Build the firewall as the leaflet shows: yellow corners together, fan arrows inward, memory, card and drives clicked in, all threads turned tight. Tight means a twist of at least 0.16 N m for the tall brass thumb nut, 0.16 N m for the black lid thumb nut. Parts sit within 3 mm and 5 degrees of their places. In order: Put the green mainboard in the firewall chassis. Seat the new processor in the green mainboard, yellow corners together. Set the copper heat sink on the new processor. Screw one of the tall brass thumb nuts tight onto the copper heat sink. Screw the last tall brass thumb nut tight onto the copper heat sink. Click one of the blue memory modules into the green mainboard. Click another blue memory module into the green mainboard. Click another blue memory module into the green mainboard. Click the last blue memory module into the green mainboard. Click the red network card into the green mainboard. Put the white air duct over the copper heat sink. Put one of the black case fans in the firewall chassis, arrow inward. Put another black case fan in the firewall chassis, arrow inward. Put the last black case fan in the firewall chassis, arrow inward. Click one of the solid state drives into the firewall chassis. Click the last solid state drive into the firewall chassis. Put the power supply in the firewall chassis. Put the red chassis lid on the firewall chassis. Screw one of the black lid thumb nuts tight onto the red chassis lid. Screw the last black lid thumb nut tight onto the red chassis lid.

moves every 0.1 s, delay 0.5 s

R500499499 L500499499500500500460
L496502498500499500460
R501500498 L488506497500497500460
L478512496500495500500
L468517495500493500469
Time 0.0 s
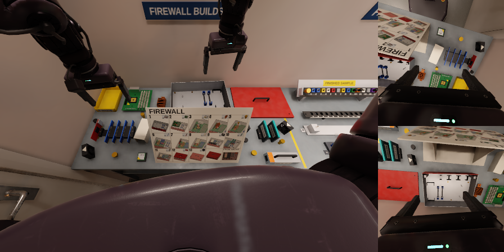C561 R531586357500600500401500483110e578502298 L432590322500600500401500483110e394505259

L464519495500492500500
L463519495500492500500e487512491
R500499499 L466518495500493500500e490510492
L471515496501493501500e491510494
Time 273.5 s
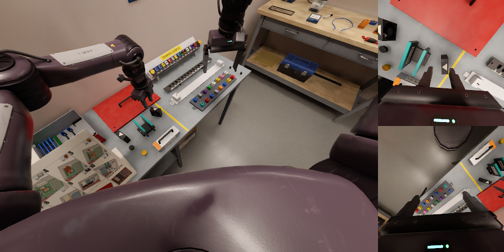C561 R531584357500600500401500483110e577502298 L450639358500600500523500597041e419547295

hold
hold
hold
hold
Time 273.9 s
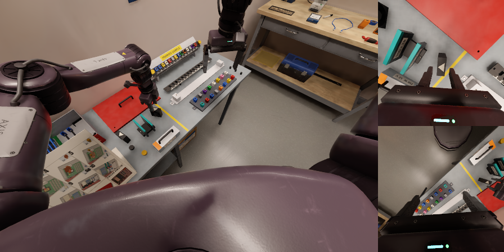C561 R531584357500600500401500483110e578502298 L452646358500600500519500598041e421550295

L499500498
L498500497
hold
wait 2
L502507500
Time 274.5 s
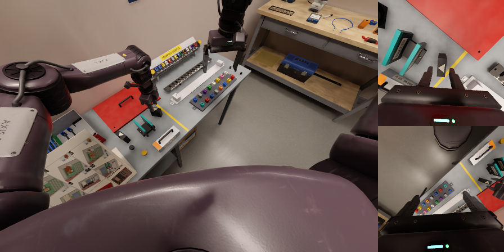C561 R531584357500600500401500483110e578502298 L451646358500600500519500598041e421550295

L503515500
L502518499
L500515499500500500478
L500508499
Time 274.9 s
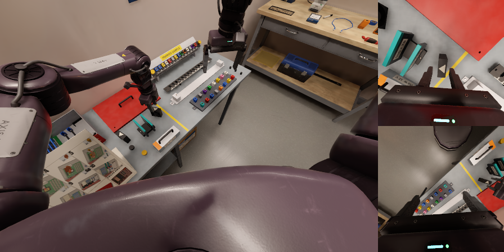C561 R531584357500600500401500483110e578502298 L451646358500600500519500598041e420550295

L500503498
hold
hold
hold
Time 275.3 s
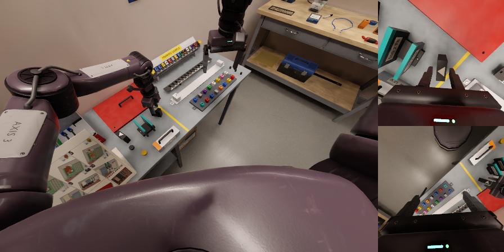C561 R531584357500600500401500483110e578502298 L452653358500600500519500598041e423555296

L499497498
L499490498
L499480499
L500469498
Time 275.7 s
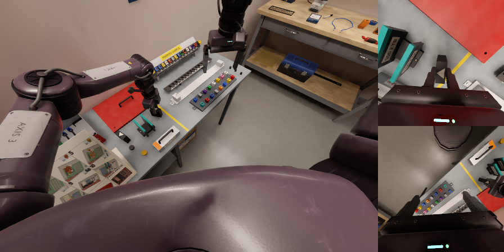C561 R531584357500600500401500483110e578502298 L452654358500600500519500598024e424555296

L500461497
L499457498e497471500
L499458498500501500500e501468499
L494463496500505500500e499470497
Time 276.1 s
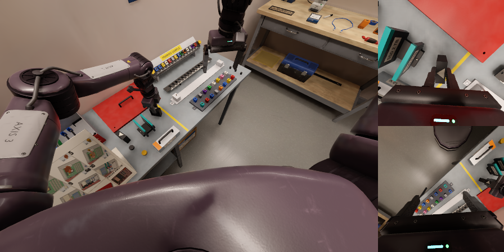C561 R531584357500600500401500483110e578502298 L452650358500600500519500598024e422553296

L488472492500511500500e493475494
L477482487500521500500
L468492483500529500500
L464497481500534500500
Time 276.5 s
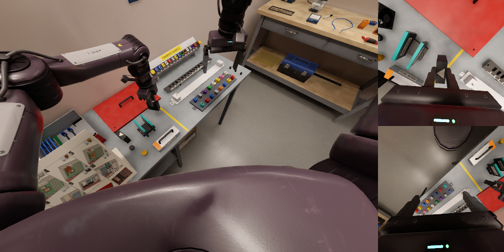C561 R531585357500600500401500483110e578502298 L452633358500600501520499598024e419541295

L462499480500535500500
L462499480499536500500
L463499480499536500500
L463499481500536500500
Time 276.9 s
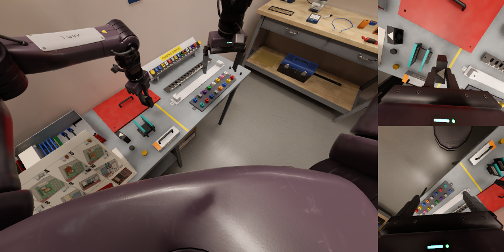C561 R531585357500600500401500483110e578502298 L442625354500600501548500588024e410532289

L462499481500536500500e477502480
L463499481500537500500e478504480
L462500479500537500500e480504480
L462499480500536500500e481505479
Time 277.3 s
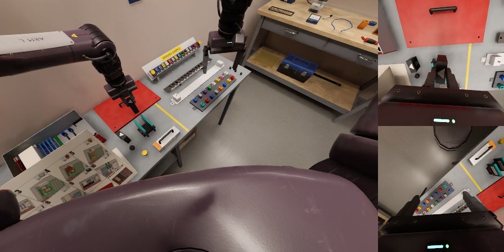C561 R531585357500600500401500483110e578502298 L428625347500600500583500556024e402529283

L463499481500536500500e484503480
L464499481500537500500e485504480
L464499481500536501500e486506481
L467499483500533501500
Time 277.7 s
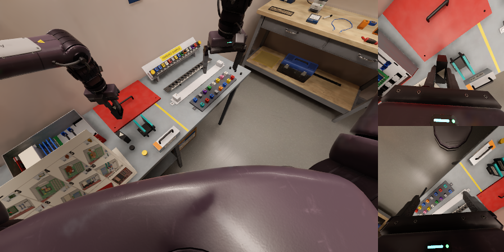C561 R531585357500600500401500483110e578502298 L409625338500600500600500498024e389528270

L472499485500528500500
L481499489500520500500e494505490
L489498493500512500500e497506496
L496499496500506501500e500503501
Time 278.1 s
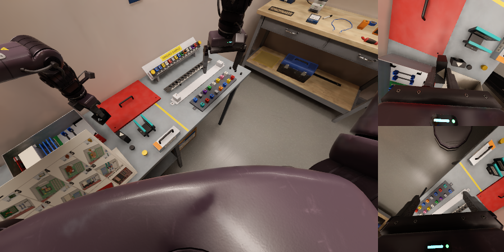C561 R531585357500600500401500483110e578502298 L393625330500600500584500446024e381530260

hold
L502499499500500500500
hold
B500500501
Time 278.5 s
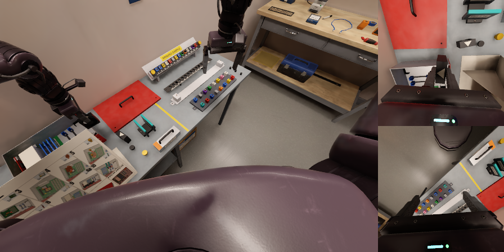C561 R531585357500600500401500483110e578502299 L383625325501600500563500422024e378531255

L501498499 B497506511
B490516528
B484527544
B480532554
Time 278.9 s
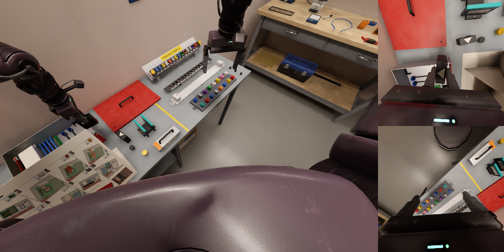C561 R531585357500600500401500483110e578502298 L383625325500600500562500421024e378532254

B480533556
B483528547
B489518531
B495506512
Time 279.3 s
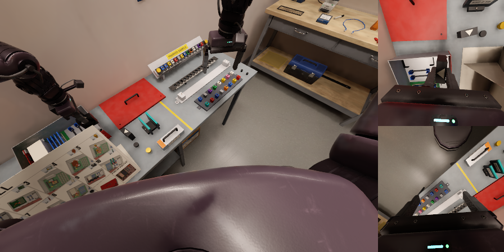C562 R530585356499600499401499483110e575502296 L382624324499600499562500421024e375531252

hold
hold
hold
hold
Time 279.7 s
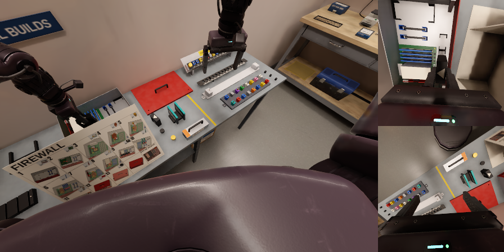C561 R532584358501600500401501483110e582502300 L385626326502600501562500421024e382532256

hold
hold
hold
hold
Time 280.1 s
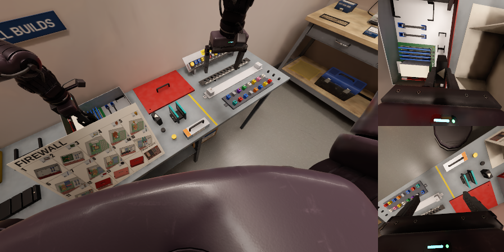C561 R531585357499600499401499484110e576502297 L383624325500600500562500421024e376531254

hold
L504503502
L505510504500501500500
L504522502
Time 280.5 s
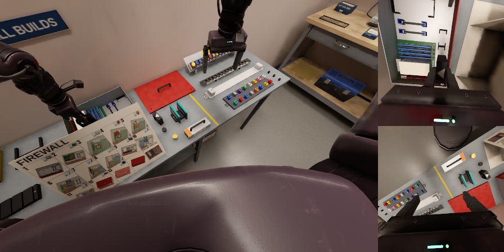C561 R531584357500600500401500483110e579502299 L383625325501600500562500421024e379532255

L502532500e502520512
L502534499e501523510
L501530499e501522508
L501520499
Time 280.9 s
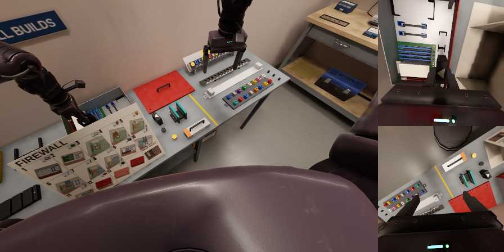C561 R531585357500600500401500483110e578502298 L384627326500600500561500421024e378532256

L501512498
R501499498
hold
hold
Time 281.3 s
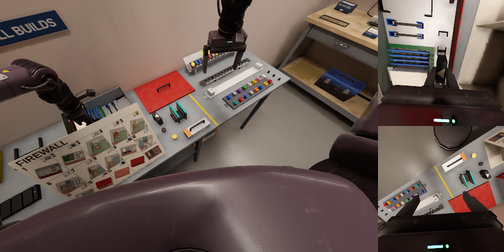C561 R531585357500600500401500483110e578502298 L385642327500600500561499421024e379541259

L501499499
hold
hold
hold
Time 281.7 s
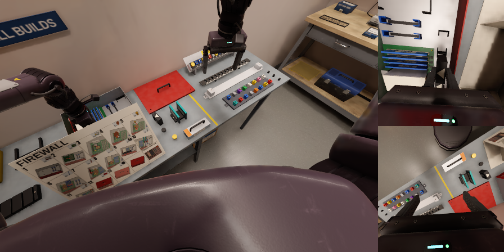C561 R531585357500600500401500483110e578502298 L385645327500600500561500421024e379543260

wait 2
L501502498
L500505497
L500506498500499501500
L500507499
L501509499
L501511499
L501511499
L501508499
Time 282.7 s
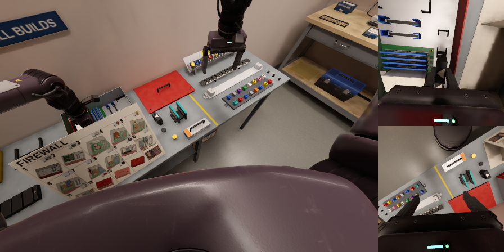C561 R531585357500600500401500483110e578502298 L384647326500600500561500421024e379543260

L501504498
hold
hold
hold
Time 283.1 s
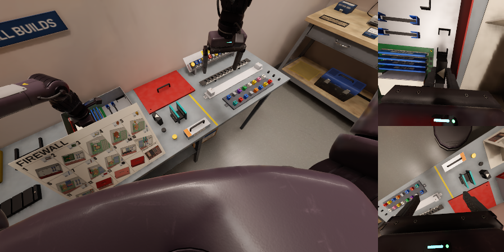C561 R531585357500600500401500483110e578502298 L384652326500600500562500421024e380546261

L501500499500501500510
L501500499500501500508
hold
hold
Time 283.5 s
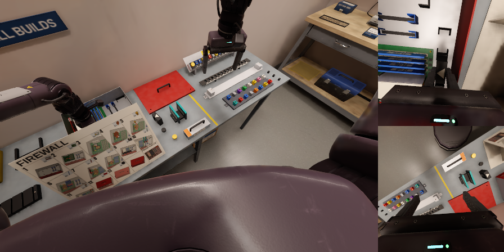C561 R530585357500600500401500483110e578502299 L384654326500600500562501421024e379546261

hold
hold
L502497499
L501489499
L501479499500499500500
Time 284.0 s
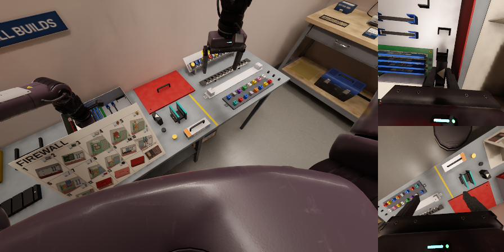C561 R531585357500600500401500483110e578502299 L384654326500600500561500421034e379546262

L502468500
L504462504500498500509
L510469516500491500500
L516481529500484500500
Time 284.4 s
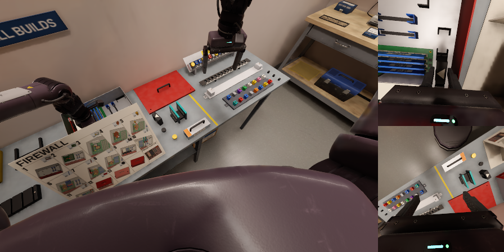C561 R531585357500600500401500483110e578502298 L384654326500600500561500421032e380546261

L521492540499479500500
L525498545499476500500
L531499542500474500500
L535499535501473501500
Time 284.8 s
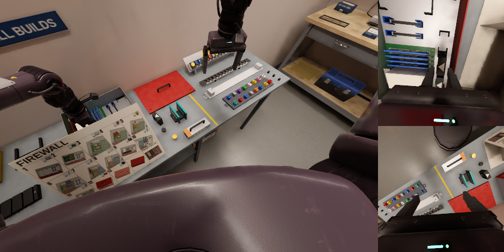C561 R531585357500600500401500483110e578502299 L385640328500600501564501423032e380541261

L541499526501472501500
L546499519501471500500
L550499514501470500500e531501521
L552499509500469500500e530499519
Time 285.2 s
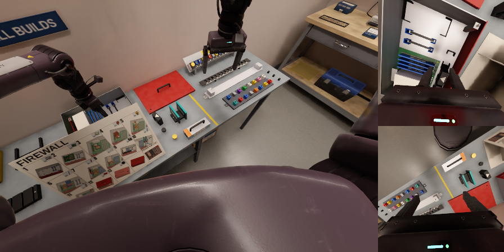C561 R531585357500600500401500483110e578502298 L395637346500600499586499448041e392543277

L552498502500470500500e524498514
L551500494500470500500e518498510
L549500486500470500500e512496506
L547500479500470500500e509496504
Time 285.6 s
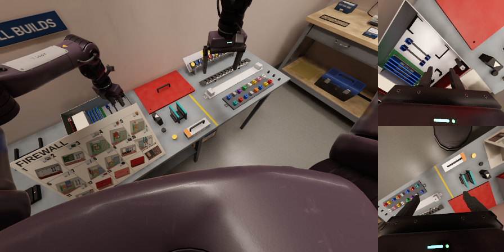C561 R530585357500600500401500483110e578502298 L413637357500600500599500489041e405546288

R500499498 L541500477500473500500e507496503
L535500478500477500500e507495503
L525501482500484500500
L514499489500490500500
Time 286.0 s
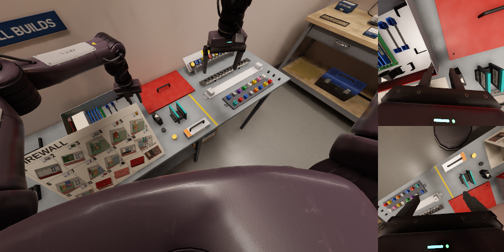C561 R530585357500600500401500483110e578503298 L436637358500600500594500535041e411544291

L506499494500495500500
hold
hold
hold
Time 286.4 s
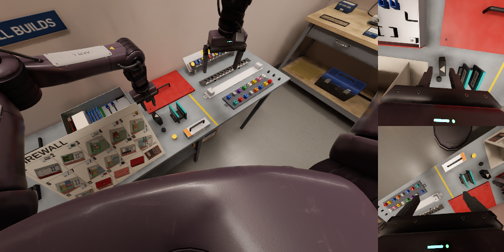C561 R531584357500600500401500483110e578502298 L453637349500600500575500566041e413541292

hold
L499500499
hold
hold
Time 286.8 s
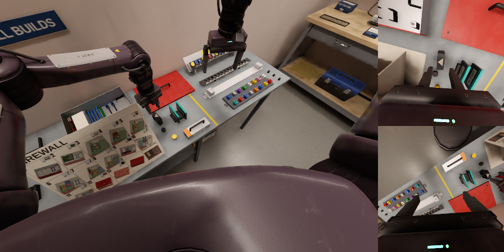C561 R531584357500600500401500483110e578502298 L456637347499600500570500571041e413542292

L499499498
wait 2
L499508499
L499517499
L499521498
L500521498
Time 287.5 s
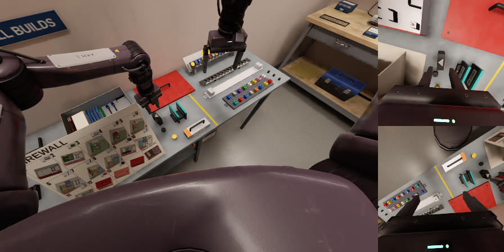C561 R531584357500600500401500483110e578502298 L455637347499600500570500571041e413542292

L500520498500499499500
L499519498
L499519499
L500517499501500500478
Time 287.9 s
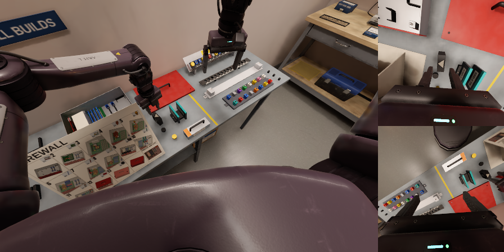C561 R531584357500600500401500483110e578502298 L455642347499600500570501571041e413545293

L500510498
hold
hold
hold
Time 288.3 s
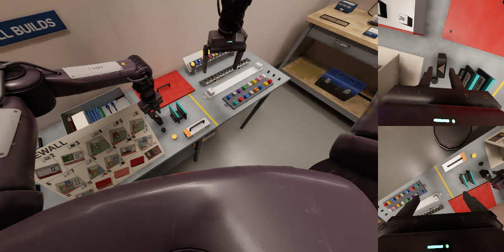C561 R531584357500600500401500483110e578502298 L455651347500600500570500572041e415550293

L500499499
L500497499
L500490499
L500480499
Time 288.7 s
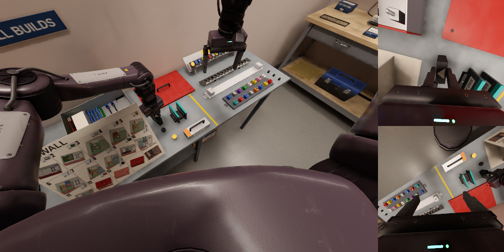C561 R531584357500600500401500483110e578502298 L455655347500600500570500572024e415552293

L500469499
L500460498
L500457498e498476498
L499458499499501500500e501472498
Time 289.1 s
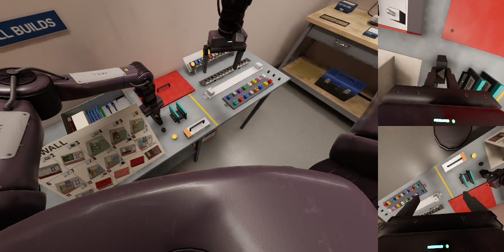C561 R531584357500600500401500483110e578502298 L455653347500600500570500572024e414551293

L493464500499506500500e502471497
L485471501500512500500
L473482503500521500500
L462492505500530500500
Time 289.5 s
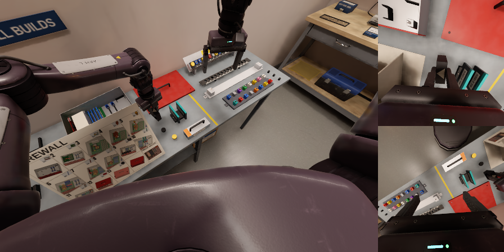C561 R531585357500600500401500483110e578502298 L455638347500600501570499572024e412543291

L457498505500534500500
L455499503500536500500
L456499500500537500500
L457499495501537501500
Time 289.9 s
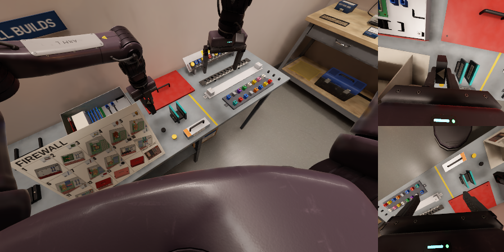C561 R530585357500600500401500483110e577502298 L448625348500600500582500557024e409532289

L458499489501536500500
L458499484500536500500e480501484
L459499480500537500500e477506482
L461500477500536500500e477507480
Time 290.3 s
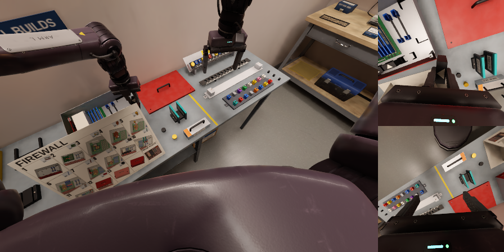C561 R531585357500600500401500483110e578502298 L429625350500600499600500507024e404529284

L465504478500532501500e481506482
L471511481500527501500e486510487
L483522488500518500500e492516496
L493531494499508500500e497524504
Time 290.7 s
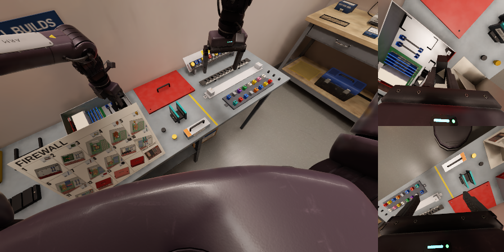C561 R531585357500600500401500483110e578502298 L411625344500600500588500453024e394528276

L498533498500503501500e500525507
L500531499
L501521499
L502511498
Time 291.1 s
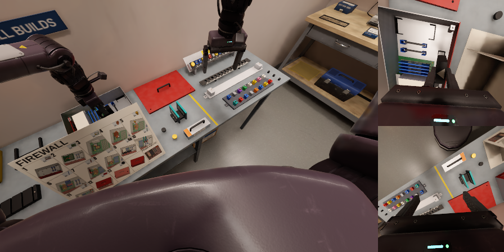C561 R531584357500600500401500483110e578502299 L398630337500600500564500423024e386532269

L502504498
hold
hold
hold
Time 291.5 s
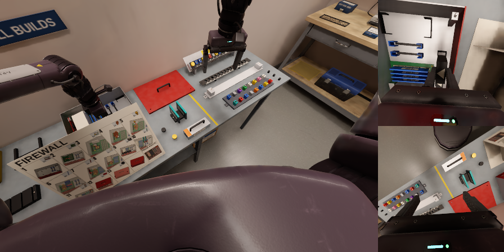C561 R531584357500600500401500483110e578502298 L397643336500600500561500421024e386540270

hold
L501499499
L502498499
hold
hold
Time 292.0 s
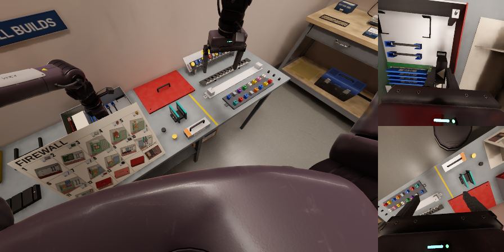C561 R531584357500600500401500483110e578502298 L398645336500600500562500421024e386541271

hold
hold
hold
hold
hold
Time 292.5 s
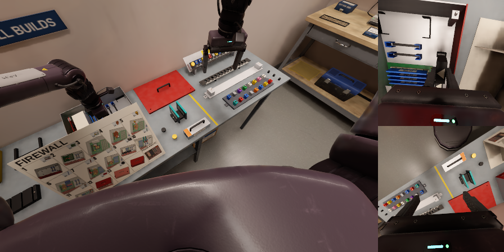C561 R531584357500600500401500483110e578502298 L398645336500600500562500421024e386541271

hold
L501502499
L501505499
L501507499
L501507499
L501509499
L500511499
L501511499
L501509499
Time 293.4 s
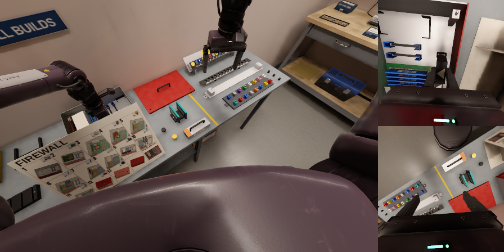C561 R531584357500600500401500483110e578502298 L398646337500600500562500421024e386541271

L501504499
hold
hold
L501500498500500499510
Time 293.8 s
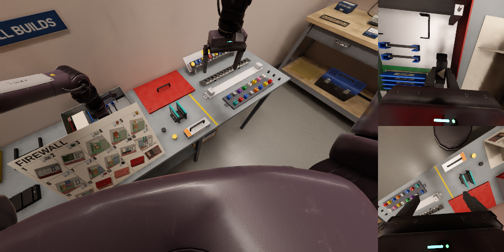C561 R531584357500600500401500483110e578502298 L398652337500600500562500421024e387544272

L501500499500500499508
hold
hold
L501494499
L501484498
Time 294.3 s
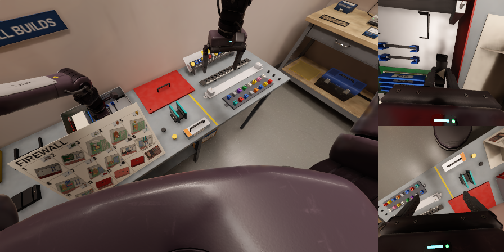C561 R531584357500600500401500483110e578502298 L398653337500600500562500421024e387545273

L501472499
L503463500500498500500
L511465505500490500491
L521476511500480500500
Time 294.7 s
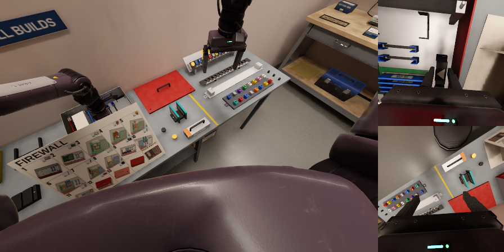C561 R531584357500600500401500483110e578502298 L398653337500600500562500421032e387545272

L531488517499471500500
L537495522499464501500
L538499522500463501500
L535499519500466500500
